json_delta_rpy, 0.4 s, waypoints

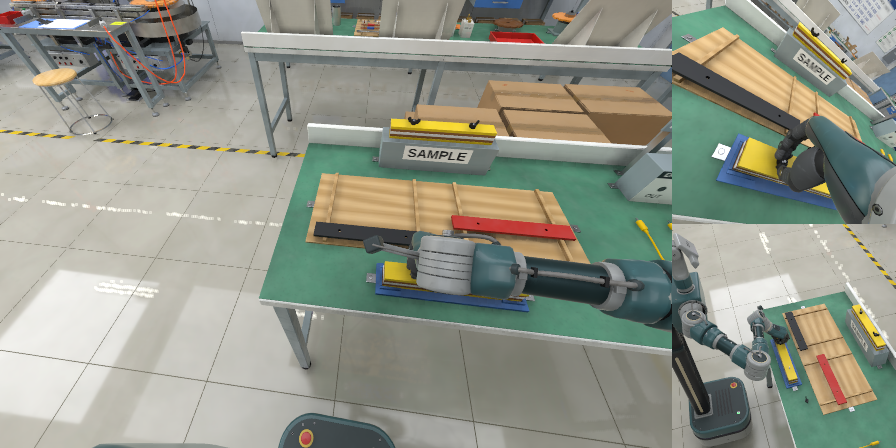R 443 -108 58, 0 1 -100, 99 -16 0, 7, tips 8 35 123, 22 51 122, 8 62 125, -10 43 56, -22 42 51. Base. Camera 127 9 573, 62 10 -78, 16 -99 0

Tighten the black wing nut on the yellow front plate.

{"arm": {"position": {"x": 3.2, "y": -1.5, "z": -0.4}, "rotation": {"roll": -0.4, "pitch": -0.1, "yaw": -24.5}, "grip": 0.00, "thumb": {"thumb_x": 8.8, "thumb_y": 21.0, "thumb_z": -7.0}, "index": {"index_x": 0.0, "index_y": -2.2, "index_z": 0.0}, "middle": {"middle_x": -1.8, "middle_y": -11.9, "middle_z": -3.9}, "ring": {"ring_x": -0.2, "ring_y": 0.2, "ring_z": -0.2}, "little": {"little_x": 0.5, "little_y": -0.3, "little_z": 0.2}}, "base": {"forward": 0.6, "left": -0.2, "turn_left": 0.0}}
